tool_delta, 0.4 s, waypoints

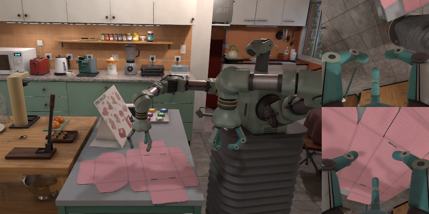R -84 606 1221, 0 100 0, 98 0 18, 81, tips 0 -49 146, 42 24 146, -42 24 146. L 221 415 824, 0 100 0, -18 0 98, 35, tips 0 30 137, 20 -12 130, -20 -12 130. Base. Camera 693, 1 31 95, 100 -2 0

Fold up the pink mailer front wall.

R500500537500500500501t500501500i500500500m500500500 L500499500500500500509t500500496i505496503m495496503
